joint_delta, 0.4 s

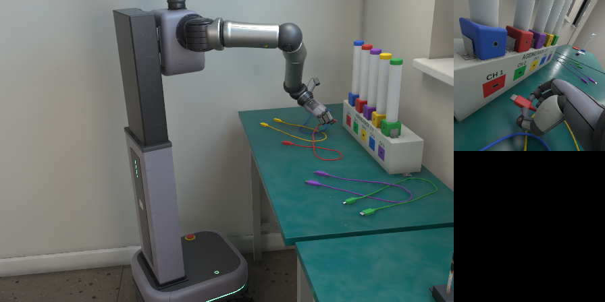R joints 91 35 44 95 47 81 10, 523 -253 43, 53 -10 -84, -13 -99 3, 6, tips 15 25 90, 15 51 92, 6 37 53, -8 36 47. Torso joints 817. Base. Camera -521 -1649 653, 37 85 -38, 90 -42 -5

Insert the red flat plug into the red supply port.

R458432546330601507465494t500505498i501495497m500500500r500500500
